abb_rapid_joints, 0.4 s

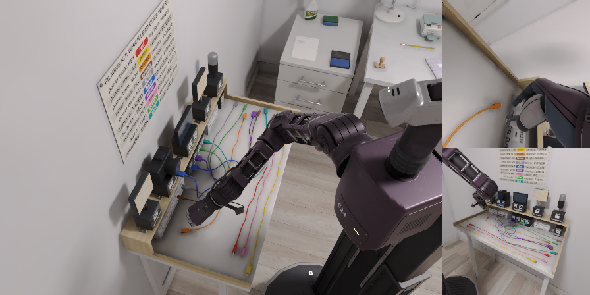R joints -8 50 -24 104 7 -42 12, 410 -325 870, 17 -42 -89, 91 42 -3, 10, tips 13 23 104, 13 55 105, 6 37 62, -8 34 56, -18 33 50. Torso joints 824. Base. Camera 555 292 2048, -22 -58 -78, -93 36 0
MoveAbsJ [-7.7,50.3,-23.7,103.7,6.8,-42.1,12.1], vmax, fine, tool0;
g_MoveTo 10.0;
Set_thumb [12.8,23.4,104.1];
Set_index [12.8,55.1,105.1];
Set_middle [5.6,36.9,62.0];
Set_ring [-8.2,33.7,55.5];
Set_little [-18.0,32.9,49.8];
Set_torso [824.4];
Set_base [0.0,0.0,0.0];

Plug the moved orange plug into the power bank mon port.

MoveAbsJ [-7.1,57.8,-33.2,96.7,3.2,-14.3,-1.2], vmax, fine, tool0;
g_MoveTo 10.2;
Set_thumb [12.6,23.6,104.1];
Set_index [12.0,55.0,104.9];
Set_middle [5.5,37.0,62.1];
Set_ring [-8.3,33.3,54.9];
Set_little [-18.2,32.3,49.6];
Set_base [0.0,-0.1,0.0];
